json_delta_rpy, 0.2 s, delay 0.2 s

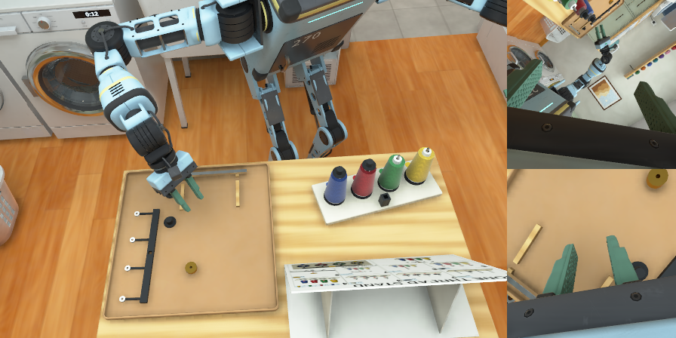R 393 -545 95, 46 19 -87, 38 -92 0, 36. L 616 184 317, -27 -89 -38, 50 -46 73, 110. Base. Camera 954 -587 1008, -52 20 -83, 44 89 -6

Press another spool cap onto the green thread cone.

{"right": {"position": {"x": -7.1, "y": -24.0, "z": -6.0}, "rotation": {"roll": 0.4, "pitch": -0.2, "yaw": 1.9}}}
